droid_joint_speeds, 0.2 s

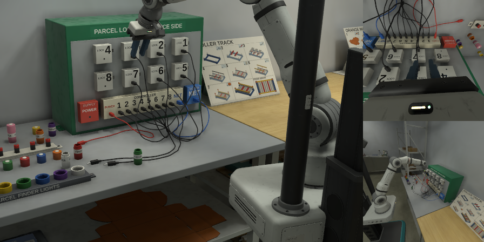R joints -32 27 77 -8 48 16, 654 350 307, 45 16 -88, -35 94 -1, 27. Torso joints 448. Base. Camera -940 721 618, 90 -30 -33, -31 -95 2

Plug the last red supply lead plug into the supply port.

[-0.13, -0.22, 0.67, 0.50, -0.52, -0.95, 0.76, 0.000, 0.000, 0.000, 0.00]
